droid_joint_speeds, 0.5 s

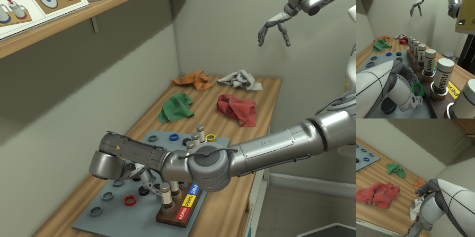R joints 22 138 -15 137 103 -37 48, 471 -399 1102, 0 0 -100, 100 0 0, 104, tips 9 -10 133, 25 112 135, 7 113 135, -11 113 131. L joints 63 52 -47 47 120 -109 -60, 621 394 845, -53 -9 -85, -12 99 -3, 32, tips 15 -27 134, 26 -75 135, 6 -76 135, -11 -44 67. Torso joints 621. Base. Camera 64 1085 1602, 48 -73 -49, -86 -49 -12

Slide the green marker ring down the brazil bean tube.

[0.00, 0.00, 0.01, -0.01, 0.01, -0.01, -0.01, 0.00, 0.000, 0.000, 0.000, 0.000, 0.000, 0.000, 0.000, 0.000, 0.000, 0.000, 0.000, 0.000, -0.14, 0.49, 0.03, 0.85, 0.11, 0.67, 0.74, 0.83, -0.004, 0.026, 0.012, 0.002, -0.012, 0.006, 0.002, -0.013, 0.007, 0.000, -0.002, -0.010, -0.002, 0.000, 0.000, 0.000]
